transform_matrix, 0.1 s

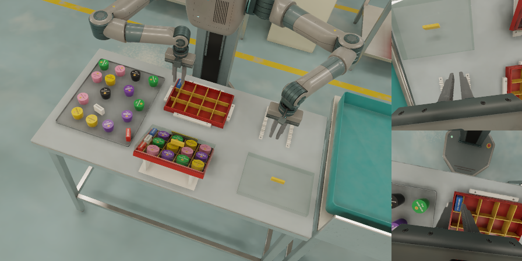R 427 -45 56, 0 0 -100, -5 100 0, 28. L 596 447 102, 0 0 -100, 2 -100 0, 17. Base. Camera 1521 318 1277, -57 -13 -81, -33 94 8
right matrix: -0.999 -0.055 0.000 0.427 -0.055 0.999 0.000 -0.045 0.000 0.000 -1.000 0.056; gripper: 0.028
left matrix: 1.000 0.024 0.002 0.596 0.024 -1.000 -0.003 0.447 0.002 0.003 -1.000 0.102; gripper: 0.017
base: 0.000 0.000 0.000

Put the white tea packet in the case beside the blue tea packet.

right matrix: -0.971 -0.238 -0.002 0.464 -0.238 0.971 -0.001 -0.081 0.002 -0.001 -1.000 0.072
base: 0.000 0.000 -0.001
